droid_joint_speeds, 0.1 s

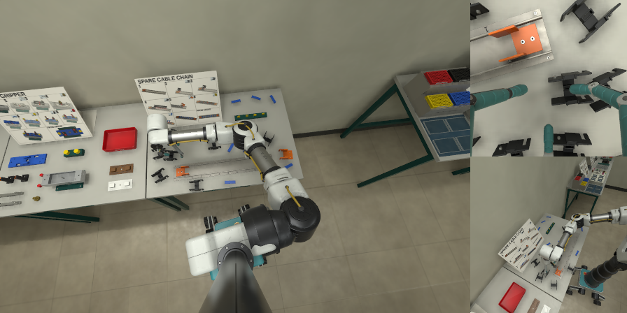R joints 70 -1 -86 81 69 -91 47, 538 171 58, 0 0 -100, 83 56 0, 74, tips 0 -43 200, 38 22 200, -38 22 200. Torso joints 446. Base. Camera 35 -19 1095, 34 -10 -93, -28 -96 0

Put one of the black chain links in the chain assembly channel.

[-0.13, -0.11, 0.14, -0.08, -0.20, -0.12, 1.97, 0.58, 0.000, 0.000, 0.000, 0.000, 0.000, 0.000, 0.000, 0.000, 0.000, 0.001, 0.000, 0.000, 0.00]
